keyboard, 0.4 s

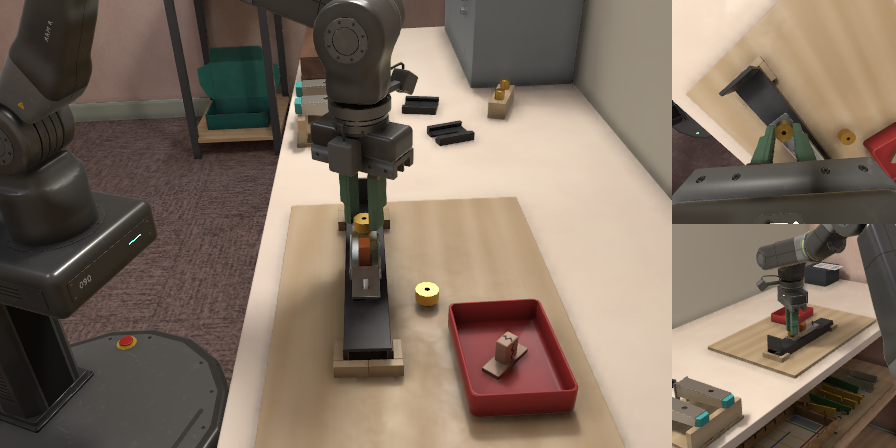R 10 409 666, 0 100 0, 83 0 -56, 24. Camera 482, -3 53 85, 100 6 0

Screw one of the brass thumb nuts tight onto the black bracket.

> e46 x24
